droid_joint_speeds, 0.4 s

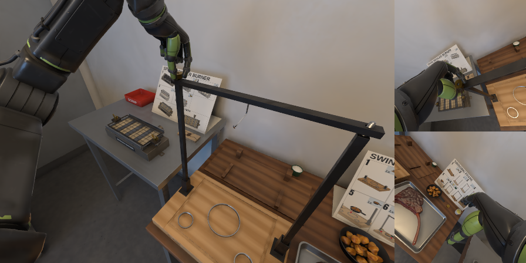R joints 72 140 -64 108 122 -64 -24, 177 -582 1150, 0 0 -100, 100 -9 0, 96, tips 15 -12 123, 21 106 124, 4 106 125, -13 107 122, -28 104 102. L joints 108 39 -61 90 78 -102 40, 511 184 1299, 1 -1 -100, -99 14 -1, 0, tips 7 -35 125, 26 -55 123, 7 -45 69, -10 -42 62, -22 -40 56. Torso joints 458. Base. Head 16 37. Camera 103 20 1441, 77 21 -60, 27 -96 0

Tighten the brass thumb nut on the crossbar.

[0.00, 0.00, 0.00, 0.00, 0.00, 0.00, -0.01, 0.00, 0.000, 0.000, 0.000, 0.000, 0.000, 0.000, 0.000, 0.000, 0.000, 0.000, 0.000, 0.000, 0.000, 0.000, 0.000, 0.00, 0.00, 0.00, 0.00, 0.00, 0.00, 0.00, 0.92, -0.023, 0.033, 0.002, 0.021, -0.029, 0.007, 0.000, 0.000, 0.000, 0.000, 0.000, 0.000, 0.000, 0.000, 0.000, 0.000, 0.000, 0.000, 0.000, 0.00, 0.00]
